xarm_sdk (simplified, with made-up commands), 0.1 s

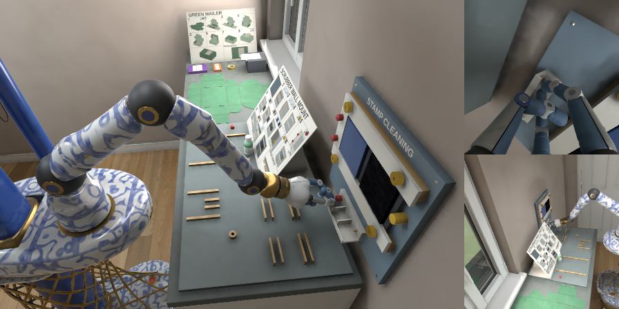R 767 -37 124, 90 -1 -43, 43 1 90, 14, tips 0 28 102, 7 4 146, -7 4 146. Base. Camera 470 -552 801, 3 74 -67, 100 -8 -4
arm.set_servo_cartesian([766.9, -36.9, 124.3, 115.2, 0.7, 89.6])
arm.set_gripper_position(82)
arm.move_thumb(0.0, 28.0, 102.1)
arm.move_index(7.0, 3.8, 146.2)
arm.move_middle(-7.4, 4.1, 146.1)
base.move(0.0, 0.0, 0.0)

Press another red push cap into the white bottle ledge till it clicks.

arm.set_gripper_position(65)
arm.move_thumb(0.0, 27.9, 101.3)
arm.move_index(5.6, 3.0, 145.8)
arm.move_middle(-5.1, 2.9, 145.4)
base.move(0.1, 0.1, 0.0)
